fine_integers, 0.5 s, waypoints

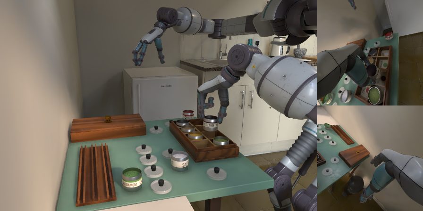R 659 -417 1053, 1 0 -100, 94 34 1, 119, tips 21 -14 152, 30 130 154, 6 130 155. L 536 30 894, 2 0 -100, -58 81 -1, 30, tips 21 -22 153, 22 -91 155, 9 -56 78. Base. Camera 940 857 1196, -23 -93 -28, -97 25 -1
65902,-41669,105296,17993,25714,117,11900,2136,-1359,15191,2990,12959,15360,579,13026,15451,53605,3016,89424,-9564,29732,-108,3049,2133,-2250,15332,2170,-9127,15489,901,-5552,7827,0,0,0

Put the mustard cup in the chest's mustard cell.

65905,-41709,105237,17996,25715,93,11900,2125,-1353,15192,2996,12954,15362,572,13023,15453,52856,3187,88620,-9576,29836,-32,1559,2219,-3187,15205,2278,-8141,15355,901,-5555,7818,-12,-19,0
